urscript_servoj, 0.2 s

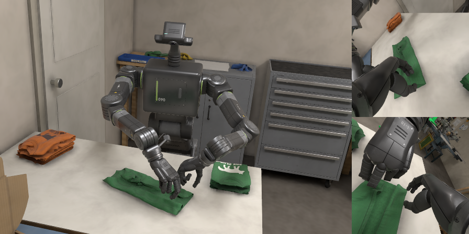R joints 87 1 -85 46 92 -51 -20, 641 89 834, 1 2 -100, 50 87 2, 29, tips 15 25 124, 24 69 125, 6 69 125, -10 40 66, -21 39 60. L joints 70 29 -51 66 95 -94 -76, 545 160 827, 0 0 -100, 29 96 0, 29, tips 15 -25 124, 24 -69 125, 6 -69 125, -10 -40 66, -21 -39 60. Torso joints 220. Base. Camera 1758 217 1590, -92 -10 -37, -13 99 7
servoj([1.5264, 0.0213, -1.4773, 0.7987, 1.6081, -0.8860, -0.3543]) # right
rq_move(177) # right
set_thumb([0.015, 0.025, 0.124]) # right
set_index([0.024, 0.069, 0.125]) # right
set_middle([0.006, 0.069, 0.125]) # right
set_ring([-0.010, 0.040, 0.066]) # right
set_little([-0.021, 0.039, 0.060]) # right
servoj([1.2190, 0.5100, -0.8979, 1.1558, 1.6569, -1.6337, -1.3271]) # left
rq_move(177) # left
set_thumb([0.015, -0.025, 0.124]) # left
set_index([0.024, -0.069, 0.125]) # left
set_middle([0.006, -0.069, 0.125]) # left
set_ring([-0.010, -0.040, 0.066]) # left
set_little([-0.021, -0.039, 0.060]) # left
set_torso([0.220])
set_base([0.000, 0.000, 0.0000])

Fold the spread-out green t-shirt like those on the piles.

servoj([1.5025, -0.0489, -1.4610, 0.6812, 1.6237, -0.8918, -0.4376]) # right
rq_move(176) # right
set_thumb([0.015, 0.024, 0.124]) # right
servoj([1.1975, 0.5005, -0.9035, 1.1592, 1.6471, -1.6174, -1.3394]) # left
set_thumb([0.015, -0.024, 0.124]) # left
set_little([-0.021, -0.040, 0.060]) # left
